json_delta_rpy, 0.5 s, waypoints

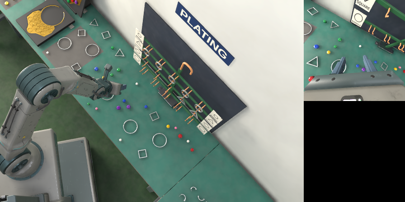R 321 -435 114, 30 -48 -83, -51 -81 28, 55. Base. Camera -181 -359 1485, 28 -15 -95, -21 -97 9

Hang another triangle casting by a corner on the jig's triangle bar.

{"arm": {"position": {"x": 88.1, "y": 132.0, "z": -69.6}, "rotation": {"roll": 29.6, "pitch": 17.5, "yaw": 5.6}}, "base": {"forward": -0.1, "left": 0.0, "turn_left": 0.0}}
